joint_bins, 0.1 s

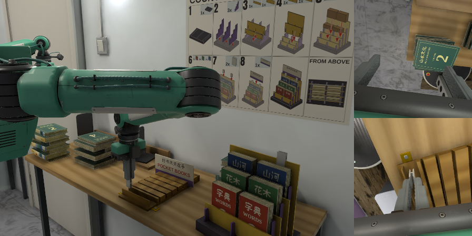R joints 91 49 -114 129 77 -71 -4, 406 -193 856, -2 1 -100, 100 -6 -2, 7. L joints 131 85 -115 114 -81 103 -151, 442 491 1096, 1 0 -100, 0 -100 0, 110. Torso joints 627. Base. Camera -147 -945 1283, 70 67 -24, 69 -73 -1

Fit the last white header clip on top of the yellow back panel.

134 131 133 131 137 123 125 11 128 128 128 128 128 128 128 255 128 128 128 128
